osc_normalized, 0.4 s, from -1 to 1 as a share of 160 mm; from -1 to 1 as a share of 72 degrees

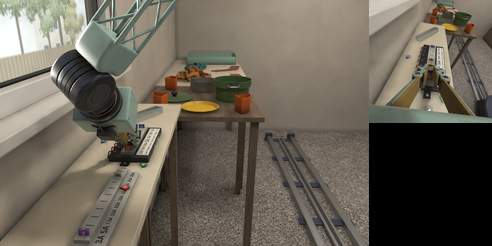R 948 -99 54, -1 -77 -63, -100 2 0, 18. Camera 734 696 376, 7 -94 -33, -100 -7 -1

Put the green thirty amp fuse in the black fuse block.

[0.000, 0.000, 0.007, 0.000, 0.000, 0.000, 0.68]
